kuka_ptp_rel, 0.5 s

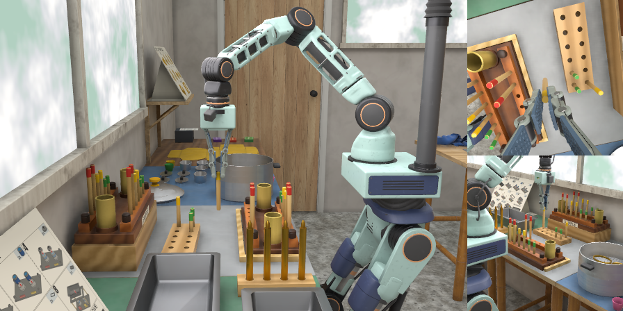R joints 24 41 60 97 -39 65 -44, 512 147 219, 0 0 -100, 100 1 0, 10. Torso joints 386. Base. Camera 490 1442 541, -2 -98 -21, -100 2 0

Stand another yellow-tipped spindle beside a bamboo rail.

PTP_REL {A1 12.88, A2 -10.21, A3 5.09, A4 19.34, A5 4.34, A6 -10.48, A7 -1.09}
GRIP(0.0)
